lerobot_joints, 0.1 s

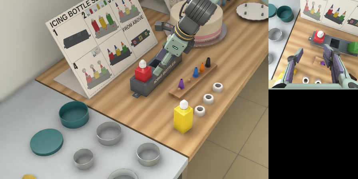R joints 21 106 -78 116 82 -90 -99, 659 293 150, 46 10 -88, 26 -97 2, 64. Torso joints 608. Base. Camera 176 1087 869, 45 -60 -66, -82 -56 -5
{"j1.pos": 21.1, "j2.pos": 106.3, "j3.pos": -78.1, "j4.pos": 116.0, "j5.pos": 82.0, "j6.pos": -90.4, "j7.pos": -98.9, "grip.pos": 53, "t1.pos": 608.2, "forward.pos": 0.0, "left.pos": 0.0, "turn_left.pos": 0.0}

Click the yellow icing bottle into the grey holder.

{"j1.pos": 22.7, "j2.pos": 104.4, "j3.pos": -74.5, "j4.pos": 118.9, "j5.pos": 86.4, "j6.pos": -88.2, "j7.pos": -111.3, "grip.pos": 53, "t1.pos": 608.2, "forward.pos": 0.0, "left.pos": 0.1, "turn_left.pos": 0.0}
